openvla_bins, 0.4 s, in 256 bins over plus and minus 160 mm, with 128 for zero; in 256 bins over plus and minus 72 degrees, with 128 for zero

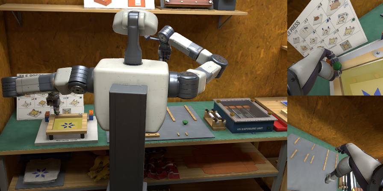R 103 -187 1798, -4 93 36, 5 -35 93, 96, tips 15 -12 123, 21 106 124, 4 106 125, -13 107 122, -28 104 102. L -531 95 1856, -4 93 36, 35 35 -87, 31, tips 19 -23 124, 25 -70 125, 6 -69 125, -10 -43 56, -22 -42 51. Base. Camera 869, 4 -93 -36

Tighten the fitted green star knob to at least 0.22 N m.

128 128 128 128 128 128 255 128 128 128 128 128 128 128 128 128 128 128 128 128 128 128 128 127 127 128 128 128 127 126 134 128 127 122 128 129 122 128 128 130 134 128 130 132 128 128 128
